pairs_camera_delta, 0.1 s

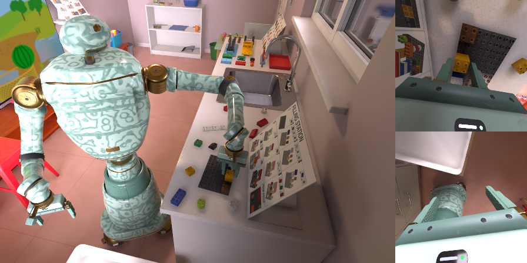R -569 352 909, -1 77 64, -96 16 -21, 110. L 133 169 922, -1 77 64, -95 -21 23, 42. Base. Camera 1196, 1 -77 -64

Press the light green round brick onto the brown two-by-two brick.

R: position x=+0 y=+0 z=+0 rotation rx=-0.1 ry=+0.0 rz=+0.0 | L: position x=+0 y=-1 z=+0 rotation rx=+0.0 ry=+0.0 rz=+0.1 | base forward=+0 left=+0 turn_left=+0.0
